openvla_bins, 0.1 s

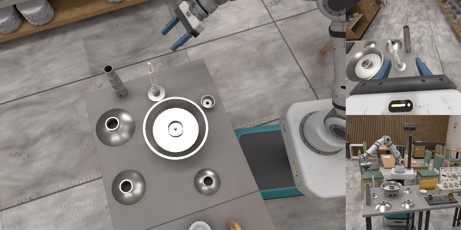R -11 -266 865, -70 56 45, -43 -83 36, 68. Camera 999, -4 -32 -95

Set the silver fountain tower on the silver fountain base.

110 131 132 129 124 123 158
